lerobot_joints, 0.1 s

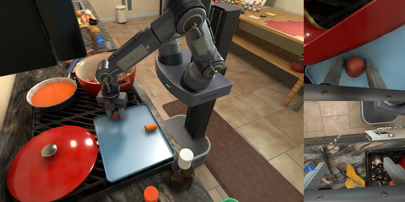R joints -4 -19 -6 98 -22 99 -6, 266 -346 302, 0 0 -100, 0 100 0, 110. L joints -1 38 1 90 -26 55 77, 519 218 21, 0 0 -100, -86 50 0, 42. Torso joints 588. Base. Camera 575 742 575, -29 -67 -68, -92 40 0
{"right_j1.pos": -3.6, "right_j2.pos": -18.5, "right_j3.pos": -6.0, "right_j4.pos": 97.8, "right_j5.pos": -22.1, "right_j6.pos": 99.0, "right_j7.pos": -5.9, "right_grip.pos": 100, "left_j1.pos": -0.7, "left_j2.pos": 38.3, "left_j3.pos": 1.3, "left_j4.pos": 90.3, "left_j5.pos": -26.0, "left_j6.pos": 54.6, "left_j7.pos": 77.2, "left_grip.pos": 38, "t1.pos": 587.5, "forward.pos": 0.0, "left.pos": 0.0, "turn_left.pos": 0.0}

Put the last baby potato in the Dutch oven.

{"right_j1.pos": -3.6, "right_j2.pos": -18.5, "right_j3.pos": -6.0, "right_j4.pos": 97.8, "right_j5.pos": -22.1, "right_j6.pos": 99.0, "right_j7.pos": -5.9, "right_grip.pos": 100, "left_j1.pos": -0.7, "left_j2.pos": 38.3, "left_j3.pos": 1.3, "left_j4.pos": 90.3, "left_j5.pos": -26.0, "left_j6.pos": 54.6, "left_j7.pos": 77.2, "left_grip.pos": 28, "t1.pos": 587.5, "forward.pos": 0.1, "left.pos": 0.1, "turn_left.pos": 0.0}
